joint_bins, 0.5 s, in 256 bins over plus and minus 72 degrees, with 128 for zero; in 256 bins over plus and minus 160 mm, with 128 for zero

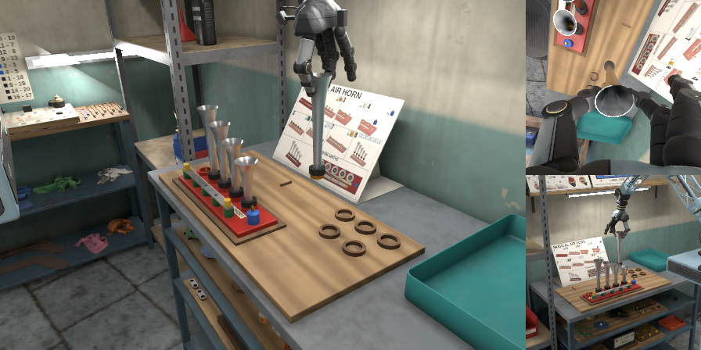R joints -16 36 -16 94 13 49 -22, 781 73 345, 6 2 -100, 95 30 7, 36, tips 0 -30 175, 30 99 175, 0 29 178, -30 97 175. Torso joints 709. Base. Camera 210 -593 523, 48 77 -42, 84 -54 -4

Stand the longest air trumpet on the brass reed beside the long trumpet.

115 127 133 125 123 131 133 35 128 128 128 128 126 129 128 128 128 128 127 128 127 128 128 128
